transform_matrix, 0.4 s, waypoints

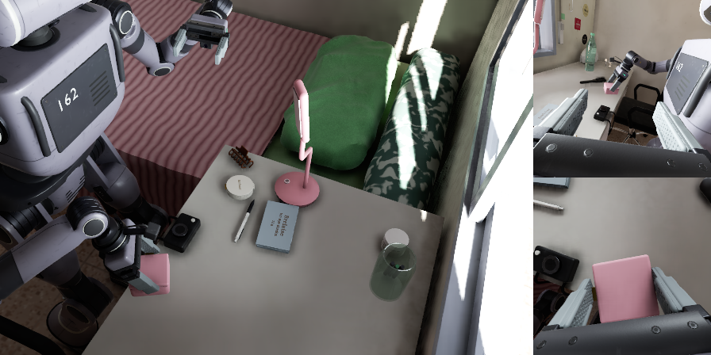R 415 -215 99, 37 22 -90, 49 -87 0, 82. L 286 260 302, 20 -98 -7, -98 -20 4, 94. Camera 807 -664 1027, -22 63 -74, 92 38 5
right matrix: 0.785 0.494 0.373 0.415 0.444 -0.869 0.217 -0.215 0.432 -0.005 -0.902 0.099; gripper: 0.082
left matrix: 0.054 -0.978 0.201 0.286 -0.060 -0.204 -0.977 0.260 0.997 0.041 -0.070 0.302; gripper: 0.094

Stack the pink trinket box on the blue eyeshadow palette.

right matrix: 0.861 0.316 0.397 0.505 0.285 -0.949 0.139 -0.078 0.421 -0.006 -0.907 0.097; gripper: 0.072
left matrix: 0.054 -0.978 0.200 0.287 -0.060 -0.204 -0.977 0.260 0.997 0.041 -0.070 0.302
